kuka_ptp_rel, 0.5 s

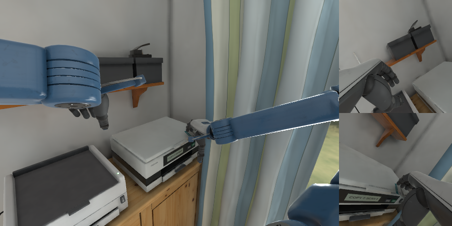R joints 37 124 -51 138 28 -48 102, 522 -649 182, 36 -21 -91, 75 -51 42, 136, tips 22 -29 167, 30 157 172, 6 157 173, -18 158 168, -40 155 141. L joints 127 9 -92 113 58 -77 108, 607 -246 408, 42 -29 -86, -87 13 -47, 40, tips 21 -36 177, 30 -97 178, 6 -97 178, -18 -98 173, -39 -101 155. Torso joints 791. Camera 123 -72 587, 67 -67 -33, -71 -71 0

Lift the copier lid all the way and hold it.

R: PTP_REL {A1 13.30, A2 -3.07, A3 -24.66, A4 3.06, A5 -41.58, A6 -5.61, A7 16.65}
R: GRIP(133.9)
R: SET_thumb({thumb_x -0.1, thumb_y 13.4, thumb_z 8.1})
R: SET_index({index_x -0.1, index_y -15.9, index_z 4.2})
R: SET_middle({middle_x 0.1, middle_y -16.7, middle_z 2.9})
R: SET_ring({ring_x 0.1, ring_y -17.7, ring_z 2.9})
R: SET_little({little_x 0.4, little_y -12.4, little_z 6.9})
L: GRIP(40.4)
